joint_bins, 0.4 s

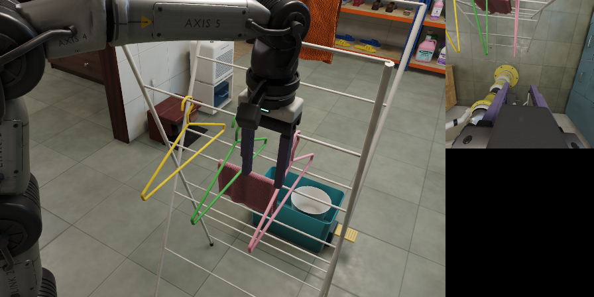R joints 34 9 -2 91 1 81 -34, 314 -203 1137, 3 0 -100, 0 -100 0, 45. Camera -97 -366 1498, 70 41 -58, 52 -86 3

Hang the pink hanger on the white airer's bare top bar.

108 142 147 141 129 77 146 143
